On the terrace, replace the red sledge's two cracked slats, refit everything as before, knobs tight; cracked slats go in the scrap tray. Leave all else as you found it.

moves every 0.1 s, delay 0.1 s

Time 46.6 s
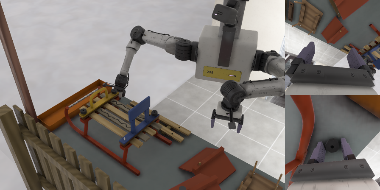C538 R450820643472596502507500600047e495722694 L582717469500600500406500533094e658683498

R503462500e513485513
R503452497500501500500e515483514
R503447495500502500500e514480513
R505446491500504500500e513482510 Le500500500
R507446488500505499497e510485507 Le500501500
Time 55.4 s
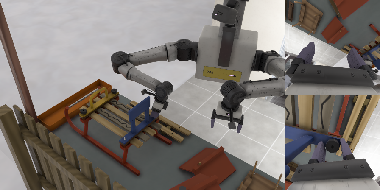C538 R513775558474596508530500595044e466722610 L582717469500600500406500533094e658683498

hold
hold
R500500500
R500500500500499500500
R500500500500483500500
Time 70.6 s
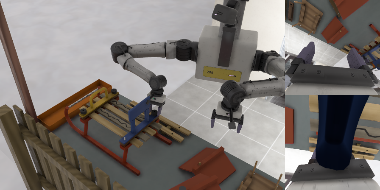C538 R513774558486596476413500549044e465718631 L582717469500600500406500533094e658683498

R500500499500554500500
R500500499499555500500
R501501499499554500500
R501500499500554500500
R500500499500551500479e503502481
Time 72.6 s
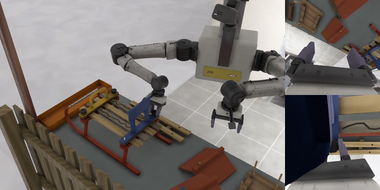C538 R513774558487596475412500548032e465719628 L582717469500600500406500533094e658683498

R499500501500447500500
R499500501500447500500
R498500500500450500500
R499500500500468501500
R499500500500487501500
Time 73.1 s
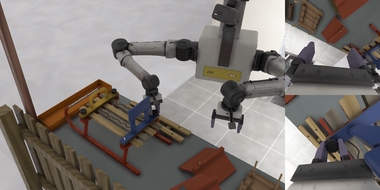C538 R513774558512596475409500458032e465717639 L583717469500600500406500533094e658683498

hold
hold
R499500500500501500512
hold
hold
hold
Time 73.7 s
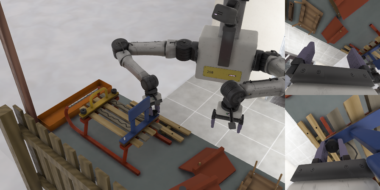C538 R513774558513596475411500454032e466717639 L583717469500600500406500533094e658683498

hold
hold
R500500500500502500500
R500500500500518500500
R501500501500538500500e499499492
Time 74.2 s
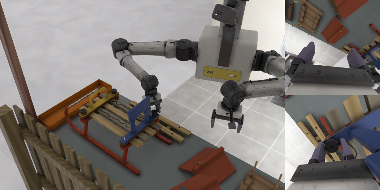C538 R512774558512596475410500455044e466717639 L583717469500600500406500533094e658683498

R502500501500550500500
R501499499500553500500
R500500499500554500500
R501500499500554500500
R501501500500554500500e500503467
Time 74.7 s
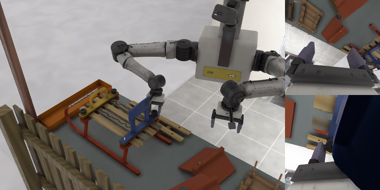C538 R513774558490596474407500537044e465718631 L582717469500600500406500533094e658683498

R501500500500554500500
R500499499499554500500
R500500499499554500500
R500501500500555499500
R500500499500553499479
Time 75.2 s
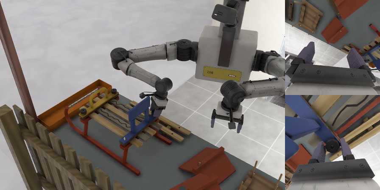C538 R513774558473596494478500598044e465720615 L582717469500600500406500533094e658683498

R500500499500536500500e502501488
R500500500500515501500
R500500500500503500500
hold
hold
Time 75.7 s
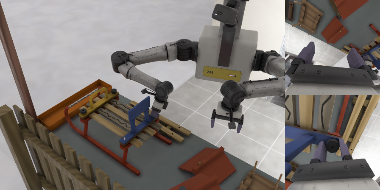C538 R513774558474596508530500595034e466721610 L582717469500600500406500533094e658683498

R500500500500499500500
R500500500500482500500
R500500500500461500500
R500500501500449500500
R499500501500447500500
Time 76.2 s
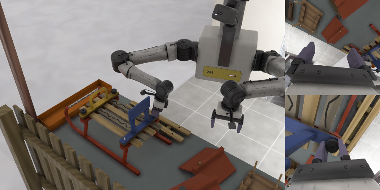C538 R513774558472596501504500600032e466721612 L583717469500600500406500533094e658683498

R499500501500447500500
R499500501500446500500
R499500501500446500500
R499500501500446500500
R499500501500446500500
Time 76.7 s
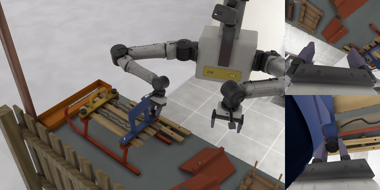C538 R513774558484596478419500559032e465719627 L582717469500600500406500533094e658683498

R499500501500446500500
R499500500500448500500
R499500500500449501512
R499500500500463501500
R499500500500483500500
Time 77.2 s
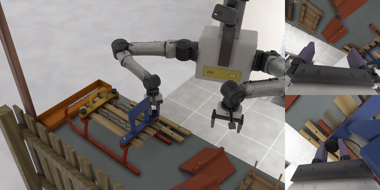C538 R513774558509596474405500468032e465717639 L583717469500600500406500533094e658683498

hold
hold
hold
R500500500500501500500
R500500500500515500500
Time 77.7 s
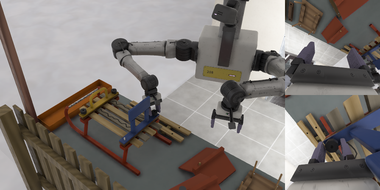C538 R512774558513596475411500454044e466717639 L582717469500600500406500533094e658683498

R500500500500535500500e499499494
R501500501500548500500
R501500500500553500500
R501500500500555500500
R501500499500554500500e498503471
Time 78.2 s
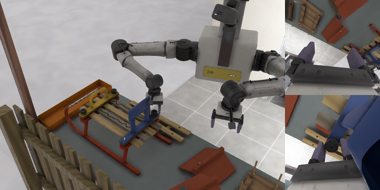C538 R512774559496596473401500514044e465717635 L582717469500600500406500533094e658683498

R501500499500554500500
R501500499500554500479
R501500499499541500500
R500500500499520500500
R499500501500505500500
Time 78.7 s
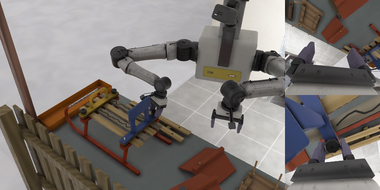C538 R513774558476596486450500587044e465720620 L583717469500600500406500533094e658683498

hold
R500500500
hold
R500500500500486500500
R500500500500465500500
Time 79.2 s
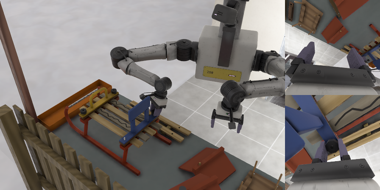C538 R513774558475596487454500589032e465720619 L582717469500600500406500533094e658683498

R500500500500451500500
R499500501501447500500
R499500501501446500500
R499500501500446500500
R499500500500447500500
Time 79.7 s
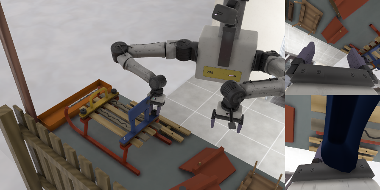C538 R513774558492596473404500528032e465718633 L583717469500600500406500533094e658683498

R499500500501448501500
R499500500500460501500
R499500500500479500500
hold
hold
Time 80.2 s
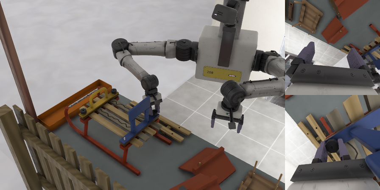C538 R513774558513596475411500454032e466717639 L583717469500600500406500533094e658683498

hold
R499500500500500501512
hold
hold
hold
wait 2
